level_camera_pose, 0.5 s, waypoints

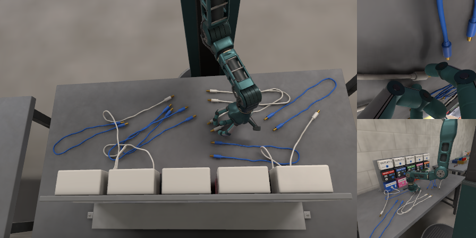R 61 1025 313, -59 77 -24, -71 -64 -29, 34, tips 0 29 107, 21 12 152, -20 12 152. Base. Camera 1799, -11 94 32, 99 11 0
R515756328441577476429436471034t500500500i500500500m500500500 B500500500

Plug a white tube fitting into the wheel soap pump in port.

R515757328441577476429436471025i491495500m509495500
